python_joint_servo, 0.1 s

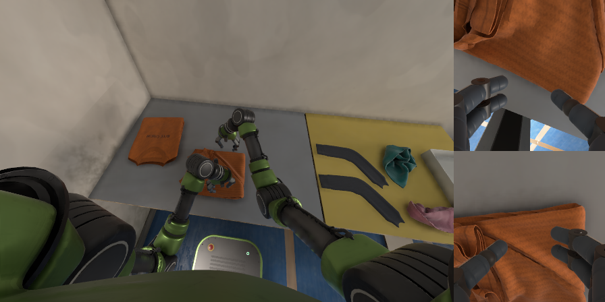R joints -24 31 78 34 -90 122, 599 75 106, 0 -3 -100, -4 -100 3, 49, tips 0 -34 146, 12 32 147, -12 32 147. L joints -18 -11 133 30 -96 137, 369 76 106, -1 2 -100, 34 -94 -3, 49, tips 0 33 146, 12 -32 147, -12 -33 147. Torso joints 615. Base. Head 8 56. Camera 104 11 809, 55 8 -83, 14 -99 0
right.servo_j([-0.422, 0.548, 1.354, 0.591, -1.563, 2.129])
right.gripper.move(0.049)
right.move_thumb(0.000, -0.034, 0.146)
right.move_index(0.012, 0.032, 0.147)
right.move_middle(-0.012, 0.032, 0.147)
left.servo_j([-0.307, -0.185, 2.317, 0.522, -1.668, 2.399])
left.gripper.move(0.049)
left.move_thumb(0.000, 0.033, 0.146)
left.move_index(0.012, -0.032, 0.147)
left.move_middle(-0.012, -0.033, 0.147)
torso.move(0.615)
base.move(0.000, 0.000, 0.000)
head.move(0.141, 0.978)

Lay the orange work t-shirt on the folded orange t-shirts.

right.servo_j([-0.362, 0.498, 1.421, 0.618, -1.604, 2.092])
left.servo_j([-0.414, -0.163, 2.281, 0.471, -1.591, 2.482])
left.move_thumb(0.000, 0.034, 0.146)
